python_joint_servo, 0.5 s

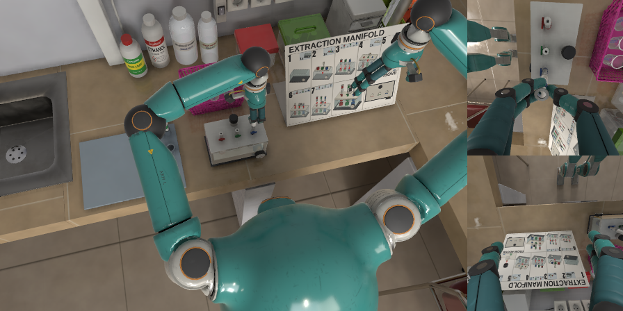R joints 133 94 -75 103 121 -115 -45, 386 -334 386, 0 1 -100, 0 100 1, 126, tips 0 -75 146, 12 74 147, -12 74 147. L joints 121 39 -75 89 -72 93 78, 458 -17 224, -5 -3 -100, 100 0 -5, 2, tips 0 10 145, 12 -6 146, -12 -13 146. Torso joints 435. Base. Camera -47 169 1156, 38 -10 -92, -23 -97 1
right.servo_j([2.319, 1.639, -1.306, 1.793, 2.117, -2.008, -0.778])
right.gripper.move(0.126)
right.move_thumb(0.000, -0.075, 0.146)
right.move_index(0.012, 0.074, 0.147)
right.move_middle(-0.012, 0.074, 0.147)
left.servo_j([2.106, 0.673, -1.310, 1.548, -1.250, 1.616, 1.354])
left.gripper.move(0.002)
left.move_thumb(0.000, 0.010, 0.145)
left.move_index(0.012, -0.006, 0.146)
left.move_middle(-0.012, -0.013, 0.146)
torso.move(0.435)
base.move(0.000, 0.000, 0.000)

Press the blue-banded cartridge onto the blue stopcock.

right.servo_j([2.319, 1.637, -1.307, 1.791, 2.117, -2.008, -0.779])
left.servo_j([2.083, 0.672, -1.319, 1.557, -1.262, 1.597, 1.353])
left.gripper.move(0.000)
left.move_thumb(0.000, 0.002, 0.142)
left.move_index(0.012, -0.004, 0.145)
left.move_middle(-0.012, -0.004, 0.142)
